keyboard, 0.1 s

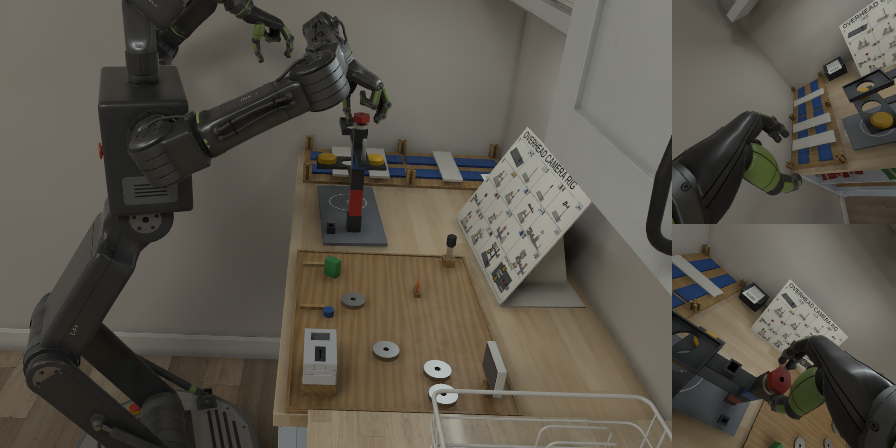R 90 477 1470, 2 100 -3, 100 -2 8, 48, tips 14 15 124, 24 79 125, 6 77 125, -10 40 60, -21 39 54. L -146 420 1790, 16 99 7, -92 17 -35, 60, tips 15 -10 124, 24 -84 126, 6 -85 126, -10 -40 66, -21 -39 59. Base. Camera 1667, 3 46 89, 100 -5 0

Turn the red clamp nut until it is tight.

R> q10 middle 0 1 0 ring 0 0 2 L> s1 x1
